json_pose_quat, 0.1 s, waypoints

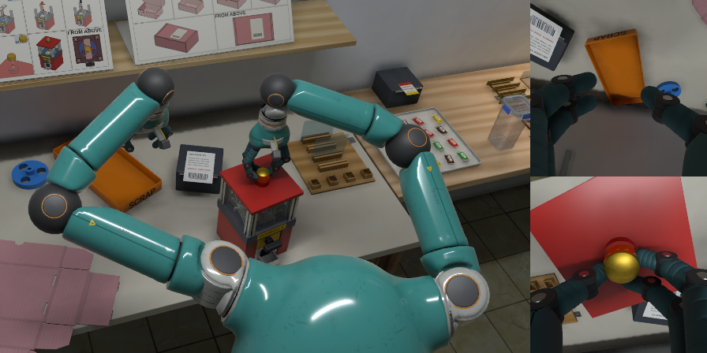R 425 154 256, 0 0 -100, -26 97 0, 14, tips 0 -16 145, 12 21 147, -12 9 145. L 433 433 294, 30 17 -94, -56 83 -3, 40, tips 0 29 145, 12 -28 146, -12 -28 146. Base. Camera -659 239 1318, 71 -6 -70, 3 -99 12
{"right": {"position": [0.425, 0.154, 0.256], "rotation": [0.000, -0.130, 0.991, 0.002], "gripper": 0.014, "thumb": [0.000, -0.016, 0.145], "index": [0.012, 0.021, 0.147], "middle": [-0.012, 0.009, 0.145]}, "left": {"position": [0.433, 0.433, 0.294], "rotation": [0.169, -0.291, 0.941, 0.038], "gripper": 0.040, "thumb": [0.000, 0.029, 0.145], "index": [0.012, -0.028, 0.146], "middle": [-0.012, -0.028, 0.146]}, "base": [0.000, 0.000, 0.000]}

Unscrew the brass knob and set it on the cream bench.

{"right": {"position": [0.420, 0.154, 0.260], "rotation": [-0.001, -0.442, 0.897, 0.003], "gripper": 0.001, "thumb": [0.000, 0.013, 0.128], "index": [0.012, -0.010, 0.133], "middle": [-0.012, -0.002, 0.139]}, "left": {"position": [0.431, 0.432, 0.295], "rotation": [0.170, -0.287, 0.942, 0.034]}}
